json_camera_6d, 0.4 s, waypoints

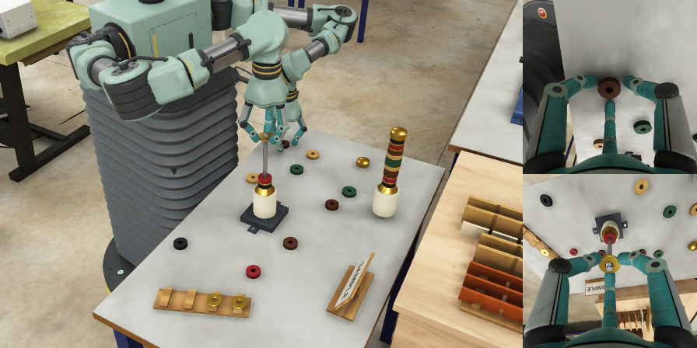R 10 -88 1171, -1 80 60, 94 -20 27, 27, tips 0 -22 146, 18 11 146, -18 10 146. L 67 -95 1560, -1 80 60, 99 -9 14, 44, tips 0 30 147, 26 -15 146, -26 -15 146. Base. Camera 888, 1 -79 -61
{"right": {"position": [0.010, -0.088, 1.171], "rotation": [-0.338, -0.571, 0.748, 0.941, -0.199, 0.273], "gripper": 0.027, "thumb": [0.000, -0.022, 0.146], "index": [0.018, 0.011, 0.146], "middle": [-0.018, 0.010, 0.146]}, "left": {"position": [0.067, -0.095, 1.560], "rotation": [-0.168, -0.597, 0.784, 0.986, -0.094, 0.139], "gripper": 0.044, "thumb": [0.000, 0.030, 0.147], "index": [0.026, -0.015, 0.146], "middle": [-0.026, -0.015, 0.146]}, "base": [0.000, 0.000, 0.000]}

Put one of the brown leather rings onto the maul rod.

{"right": {"position": [0.009, -0.034, 1.212], "rotation": [-0.337, -0.571, 0.748, 0.941, -0.198, 0.273], "gripper": 0.011, "thumb": [0.000, -0.011, 0.141], "index": [0.005, 0.003, 0.139], "middle": [-0.004, 0.002, 0.139]}, "left": {"position": [0.068, -0.095, 1.561], "rotation": [-0.170, -0.600, 0.781, 0.985, -0.095, 0.141], "gripper": 0.047, "thumb": [0.000, 0.031, 0.147], "index": [0.027, -0.016, 0.147], "middle": [-0.027, -0.015, 0.146]}, "base": [0.000, 0.000, 0.001]}
